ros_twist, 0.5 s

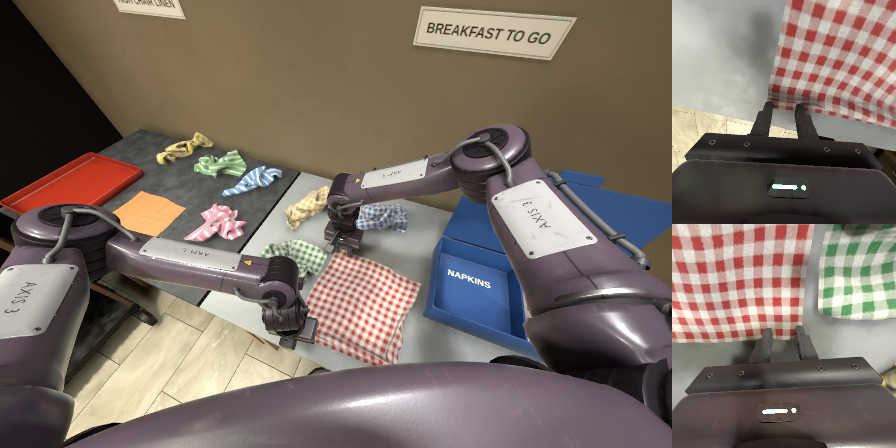R 518 -89 14, 0 0 -100, 49 87 0, 33. L 277 69 14, -1 0 -100, -34 -94 1, 32. Base. Head -8 52. Camera 131 -10 670, 61 -9 -79, -14 -99 0

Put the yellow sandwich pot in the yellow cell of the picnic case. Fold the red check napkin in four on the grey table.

right_twist: {linear: {x: 0.000, y: 0.001, z: 0.000}, angular: {x: 0.00, y: -0.01, z: 0.00}}
right_gripper: {position: 0.036}
left_twist: {linear: {x: 0.000, y: 0.000, z: 0.000}, angular: {x: 0.00, y: 0.00, z: 0.00}}
left_gripper: {position: 0.035}
cmd_vel: {linear: {x: 0.000, y: 0.000}, angular: {z: 0.000}}
head: {pan: 0.00, tilt: 0.00}
